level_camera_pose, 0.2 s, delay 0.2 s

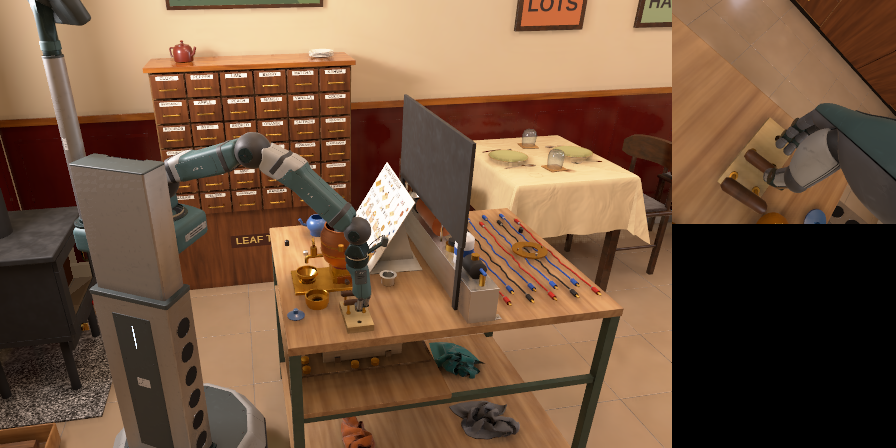R 62 877 1340, -9 80 60, 11 60 -79, 32, tips 15 23 125, 21 70 125, 4 70 125. Base. Camera 974, 0 43 90, 100 1 0
R515719585491580560511560421032t500500500i500500500m500500500 B500500500

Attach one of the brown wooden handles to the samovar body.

R515721586491580560512560421032m500501500
